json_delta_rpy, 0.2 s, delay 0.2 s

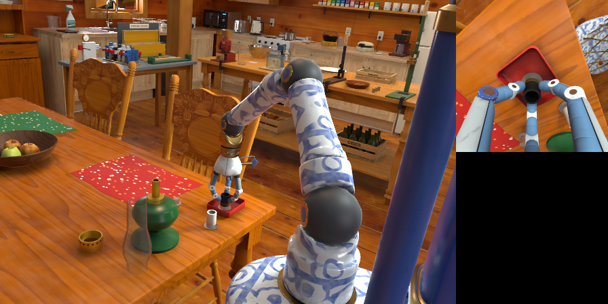R 446 -355 46, 1 0 -100, -29 96 0, 27, tips 0 -22 146, 19 11 146, -18 10 146. Base. Camera -32 684 654, 39 -84 -37, -89 -45 8

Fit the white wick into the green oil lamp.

{"arm": {"position": {"x": -0.1, "y": 0.9, "z": 19.0}, "grip": 0.38, "thumb": {"thumb_x": 0.0, "thumb_y": -12.6, "thumb_z": 0.1}, "index": {"index_x": 12.5, "index_y": 6.9, "index_z": 0.0}, "middle": {"middle_x": -12.5, "middle_y": 7.9, "middle_z": 0.0}}}
